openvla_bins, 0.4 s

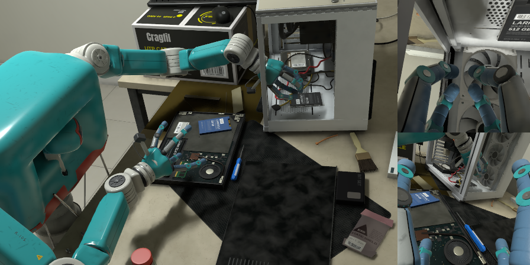R -42 28 1307, 68 -54 49, 70 67 -25, 126, tips 0 -73 123, 72 0 123, 0 72 123, -72 0 123. L 291 -124 1469, 82 55 15, -22 7 97, 20, tips 0 17 123, 17 0 123, 0 -16 123, -16 0 123. Camera 936, -14 -79 -59

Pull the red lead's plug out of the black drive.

128 128 128 128 128 128 255 128 128 128 128 128 128 128 128 128 128 128 128 127 129 123 128 127 126 39 128 128 128 128 128 128 128 128 128 128 128 128
